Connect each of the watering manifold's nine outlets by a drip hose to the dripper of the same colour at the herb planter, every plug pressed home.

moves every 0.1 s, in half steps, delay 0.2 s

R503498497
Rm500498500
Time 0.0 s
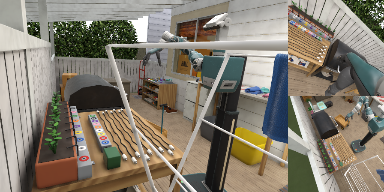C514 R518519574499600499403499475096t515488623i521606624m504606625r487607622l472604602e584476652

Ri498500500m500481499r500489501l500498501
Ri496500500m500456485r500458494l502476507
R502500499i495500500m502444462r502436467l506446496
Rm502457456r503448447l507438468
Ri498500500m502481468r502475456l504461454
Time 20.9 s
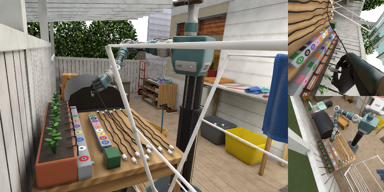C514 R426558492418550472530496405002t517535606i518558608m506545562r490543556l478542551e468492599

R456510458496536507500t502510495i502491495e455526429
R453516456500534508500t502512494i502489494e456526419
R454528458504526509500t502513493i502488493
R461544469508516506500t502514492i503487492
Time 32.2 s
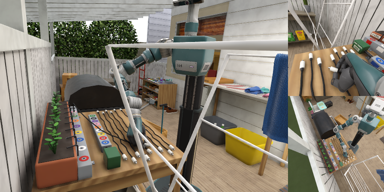C514 R509603431545588486473499404004t518535607i518563606m507543575r490540566l479539560e463535534

Rt500499500
Rt500501498i500499501m500500499r499500500l500500499
Rt501506496i501494499m500500497r500500498l500500498
Rt502512493i502490496r500500497l500500497
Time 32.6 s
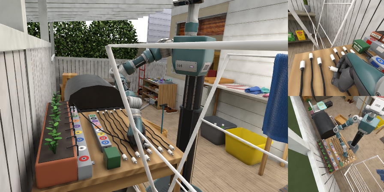C514 R509603431545588486473499404003t518535607i518563606m507543574r490540566l479539560e463535534

Rt501511494i501489496m500500497r500500497
Ri501490497m500500497r500500497l501501497
Rm500500497r500500497
Rm500500497l501501498
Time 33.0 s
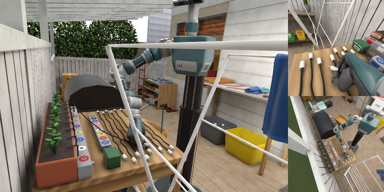C514 R509603431545588486473499404000t518538604i518562605m507543571r490540562l479539556e463535534

Rt501509495m500500497r500500497l500500498
Rm500500497l500500498
R504504507
R504498507i502489497m500500497r500501498l500501498
R505486505
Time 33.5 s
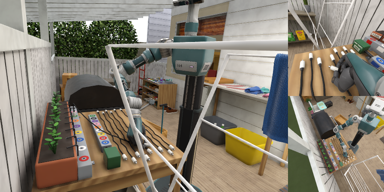C514 R509603431546588486473499404000t518539604i518562605m507543566r490540559l479540553e463535534

R505476503e490484501
R502480501t501511494i502488495m500501499r499501499l500501499e491484498
R502492499
R502498499
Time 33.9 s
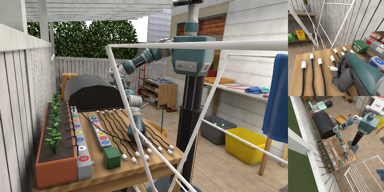C514 R509600432546588487473500404000t518538605i519561607m507543564r490541557l479541552e462533535

Rm500501499r500502499
R502496501
R504474501
R502448501501500502500
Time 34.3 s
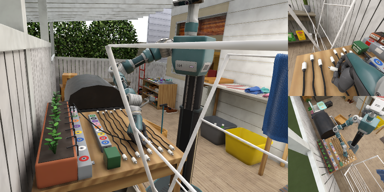C514 R509599432546588487473500404000t518538605i519561607m507545563r490543556l478542551e462533535

R494424508502498514500
R482412519503496528500
R467422533505496536500e472442518
R454442547507496535500
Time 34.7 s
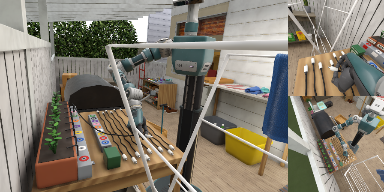C514 R508587433540591488474499403000t518538605i519561607m507545563r490543556l478542551e458526536

R448460553507494535500
R448472555506494538500
R450478552506494538500
R451482550506496538500
